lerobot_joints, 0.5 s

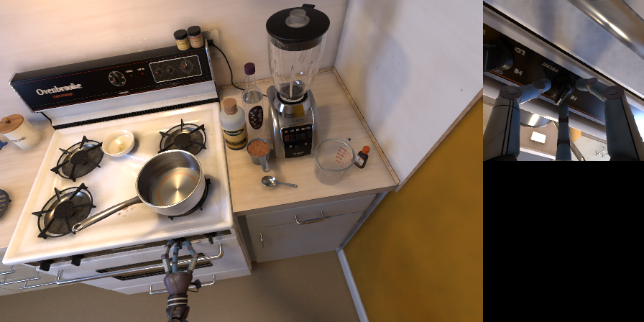R joints -48 86 90 -90 -48 0, 709 458 843, 100 0 1, 0 100 0, 46, tips 0 -31 147, 27 15 147, -27 15 147. Torso joints 362. Camera 425 186 1685, 57 1 -82, -13 -99 -11
{"j1.pos": -48.0, "j2.pos": 86.4, "j3.pos": 90.0, "j4.pos": -90.5, "j5.pos": -48.1, "j6.pos": 0.5, "grip.pos": 32, "thumb_x.pos": 0.0, "thumb_y.pos": -31.0, "thumb_z.pos": 146.6, "index_x.pos": 26.5, "index_y.pos": 15.4, "index_z.pos": 146.7, "middle_x.pos": -26.5, "middle_y.pos": 15.4, "middle_z.pos": 146.6, "t1.pos": 361.8}

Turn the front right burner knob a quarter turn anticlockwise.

{"j1.pos": -48.0, "j2.pos": 86.3, "j3.pos": 89.9, "j4.pos": -90.5, "j5.pos": -48.1, "j6.pos": 0.5, "grip.pos": 10, "thumb_x.pos": 0.0, "thumb_y.pos": -11.0, "thumb_z.pos": 144.2, "index_x.pos": 12.0, "index_y.pos": 7.1, "index_z.pos": 143.8, "middle_x.pos": -12.0, "middle_y.pos": 7.1, "middle_z.pos": 143.6, "t1.pos": 361.8}
